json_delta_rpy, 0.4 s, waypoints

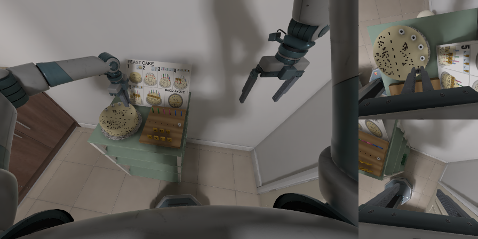R 491 -347 333, -1 0 -100, 0 -100 0, 128. L 689 274 131, 0 0 -100, 98 -22 0, 17. Base. Camera 130 -3 712, 59 -4 -81, -6 -100 0

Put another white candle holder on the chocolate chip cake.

{"right": {"position": {"x": 0.0, "y": 0.1, "z": 0.0}}, "left": {"position": {"x": 0.3, "y": 0.7, "z": -9.1}, "grip": 0.00}}
